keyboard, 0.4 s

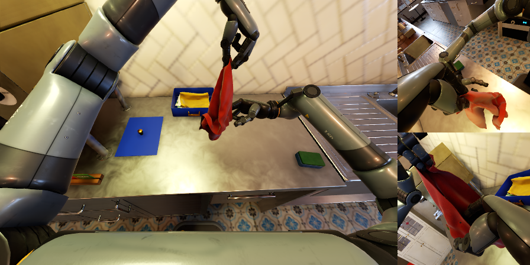R 113 322 315, -76 14 -64, -64 3 77, 30, tips 17 24 124, 26 70 125, 6 70 124, -13 40 67. L 84 168 367, -21 97 -8, -94 -18 28, 0, tips 13 -39 124, 24 -49 124, 6 -49 125, -14 -43 56. Base. Head 0 52. Camera 1466, 0 78 62, 100 0 0

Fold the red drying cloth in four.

R> a3 w3 x14 thumb 0 7 0 index -1 -10 0 middle 0 -6 -1
